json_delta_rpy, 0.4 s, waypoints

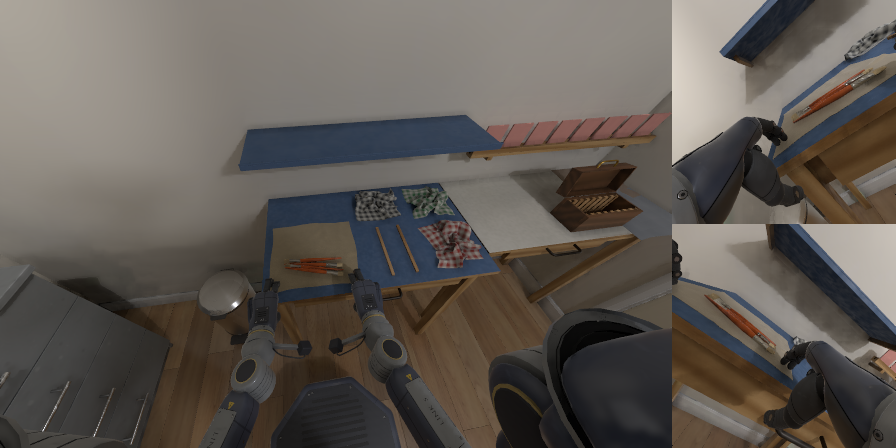R 395 -114 794, 54 0 -84, 84 0 54, 73, tips 15 3 125, 24 90 125, 7 91 126, -10 40 67, -21 39 60. L 402 125 794, 54 0 -84, -84 0 -54, 72, tips 15 -4 124, 23 -90 125, 6 -90 125, -10 -40 66, -21 -39 60. Base. Head -9 49. Camera 108 -11 1443, 65 -10 -75, -15 -99 0

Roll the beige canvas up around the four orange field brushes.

{"right": {"position": {"x": 0.9, "y": -0.4, "z": -2.7}, "rotation": {"roll": 0.0, "pitch": 0.0, "yaw": -0.1}, "thumb": {"thumb_x": 0.0, "thumb_y": -0.3, "thumb_z": 0.0}, "index": {"index_x": 0.2, "index_y": 0.9, "index_z": 0.0}, "middle": {"middle_x": 0.0, "middle_y": 0.3, "middle_z": -0.3}, "ring": {"ring_x": 0.0, "ring_y": 0.0, "ring_z": 0.1}, "little": {"little_x": 0.2, "little_y": 0.0, "little_z": 0.1}}, "left": {"position": {"x": 0.6, "y": 1.3, "z": -2.2}, "rotation": {"roll": -0.1, "pitch": 0.1, "yaw": 0.2}, "thumb": {"thumb_x": 0.1, "thumb_y": -0.1, "thumb_z": 0.0}, "index": {"index_x": 0.0, "index_y": -0.8, "index_z": 0.0}, "middle": {"middle_x": 0.0, "middle_y": -0.7, "middle_z": -0.1}, "ring": {"ring_x": 0.0, "ring_y": 0.0, "ring_z": 0.1}, "little": {"little_x": 0.2, "little_y": 0.0, "little_z": 0.1}}, "base": {"forward": 0.1, "left": 0.1, "turn_left": 0.0}, "head": {"pan": -0.1, "tilt": 0.0}}
